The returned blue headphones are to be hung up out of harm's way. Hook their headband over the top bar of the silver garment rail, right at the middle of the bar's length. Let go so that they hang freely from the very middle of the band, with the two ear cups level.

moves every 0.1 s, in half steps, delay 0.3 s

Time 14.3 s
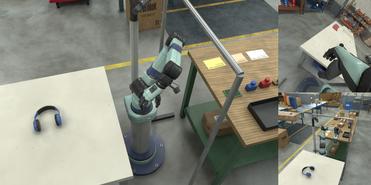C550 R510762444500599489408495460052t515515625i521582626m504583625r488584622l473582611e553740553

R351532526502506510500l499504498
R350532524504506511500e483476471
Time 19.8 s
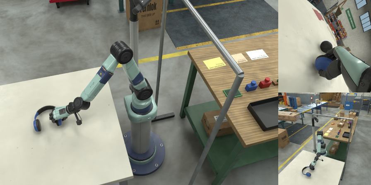C550 R370824464462590520412471463030t515520624i521565625m504566626r488570622l472563609e473723509

Rt502531490r500497499
Rm501489496l501499500
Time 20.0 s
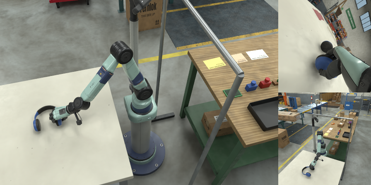C550 R370824464462590520412471463028t515522624i521565625m504566625r487569621l472563609e473723509

hold
hold
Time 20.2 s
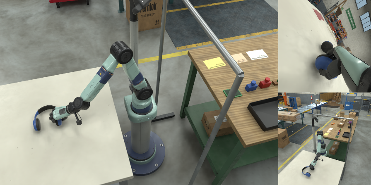C550 R370824464462590520412471463028t516523624i520566625m503566625r487568621l472561609e473723509

R503482500
R507460498499498502500t500531489l501498500
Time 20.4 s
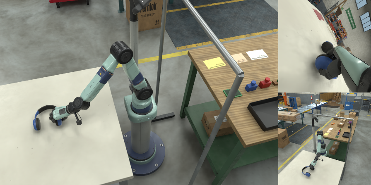C550 R370824464462590520412471463028t516522624i520565626m504566625r487567621l472561609e473723509

R521428493497496503500
R537404489495494506500
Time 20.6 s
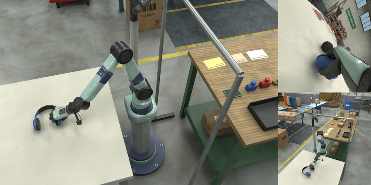C550 R370824464462590520412471463028t516522624i520565626m504566625r487567621l472561609e473723509

R559386483494492508500
R579380479491488511500
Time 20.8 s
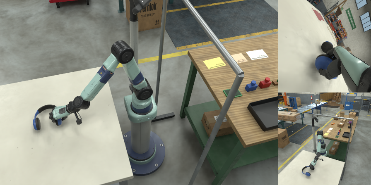C550 R370821463462590520412471463028t516522624i520565626m504566625r487567621l472561609e474722509

R596382477488484511500
R606388477486482514500
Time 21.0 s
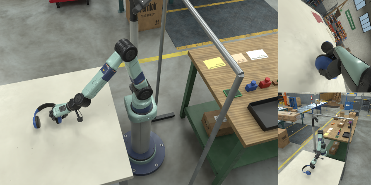C550 R373814463461590518413469462028t516522624i520565625m504566625r487567621l472561609e479721511

R613394478485482516500t499532489l501499500
R618398477483480517500e647508559
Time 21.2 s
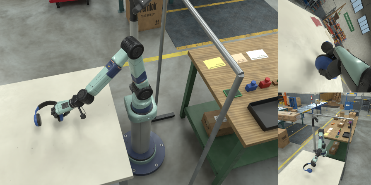C550 R378805461458589515415466460028t516522624i520565625m504566625r487567621l472561609e487719514

R622402479483480517500e649520560
R625406482482478519500
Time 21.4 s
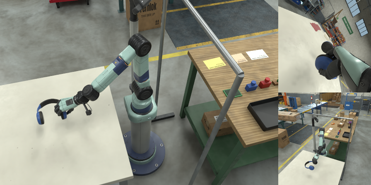C550 R386797459454588510418462458028t516522624i520565625m504566625r487567621l472561609e497718518

R628408484482478519500
R629410486481476521500
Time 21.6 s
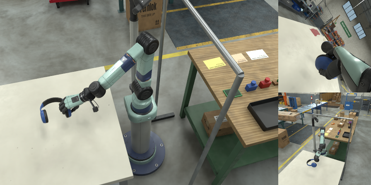C550 R395789457450587503422457455028t515522624i520565625m504566625r487568621l471561610e508718522

R631412490481474521500
R630412494480474522500
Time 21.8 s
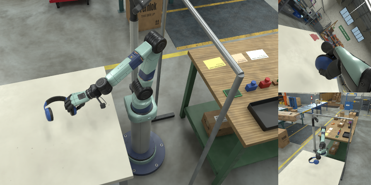C550 R402784456447585498425452454028t515522624i520565625m504566625r487568621l471561610e519719527

R631414497478474524500t499531489i500481493r501498500l502499499
R632414498478474524500
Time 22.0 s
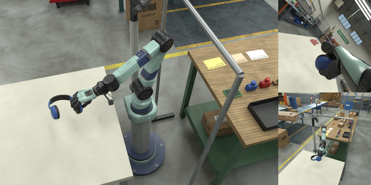C550 R413775454442581489432445451028t515522624i520565625m504566625r487568621l471561610e530723533

R631416503477474525500
R631414503477472525500
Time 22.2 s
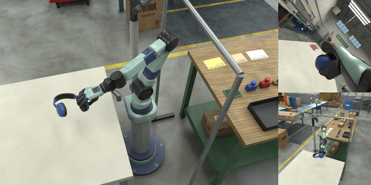C550 R423768453439577481439439450028t515522624i520565625m504566625r487568621l471561610e538727540

R630416507477472525500
R629414511476470527500
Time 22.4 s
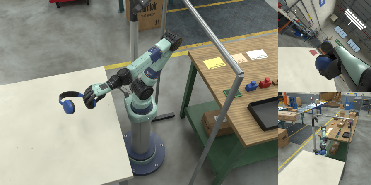C550 R433762452435571473446432450028t515522624i521565625m504565625r488568621l472562609e546733548

R628416516476470527500
R629416519475470528500
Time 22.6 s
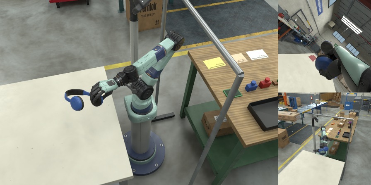C550 R443755452433565464454426450028t515522624i521564625m504565625r488568621l472562609e551740556

R627416520475470528500
R626414524473468530500
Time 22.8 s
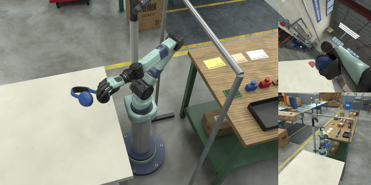C550 R452749453432558455463420452028t515522624i521564625m504565625r488568621l472562609e554747564

R624414528471468530500
R623414532471468530500
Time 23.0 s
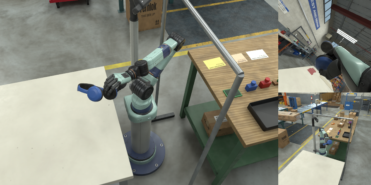C550 R462742454432550447473415455028t515522624i521564625m504565625r488568621l472562609e556754571

R621414535471468530500
R620412539472466532500
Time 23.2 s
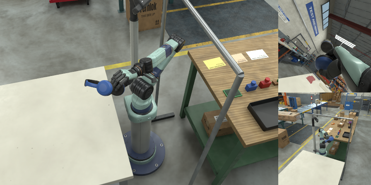C550 R469737455432544440480412458028t515522624i521564625m504565625r488568621l472562609e558761577

R616412541471466533500e540578504
R612414546471466533500e550572489
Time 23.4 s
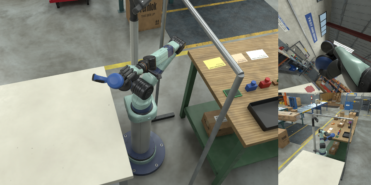C550 R480729457435531430493407465028t515522624i521564625m504565625r488568621l472562609e560768580

R608416548471468533500e557566474
R605416551471468533500e550554473
